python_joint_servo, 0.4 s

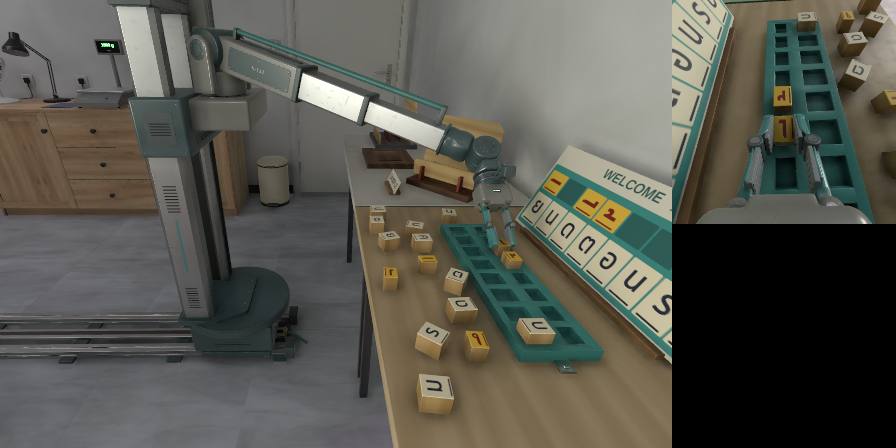R joints 28 75 184 190 125 59 86, 759 -557 49, -1 -79 -61, -100 1 0, 25. Torso joints 695. Base. Camera 372 -1203 421, 3 89 -46, 100 -3 1
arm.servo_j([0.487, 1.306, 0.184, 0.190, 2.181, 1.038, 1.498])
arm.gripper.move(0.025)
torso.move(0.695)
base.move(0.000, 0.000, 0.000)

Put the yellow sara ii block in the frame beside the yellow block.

arm.servo_j([0.487, 1.301, 0.185, 0.191, 2.177, 1.035, 1.505])
arm.gripper.move(0.040)
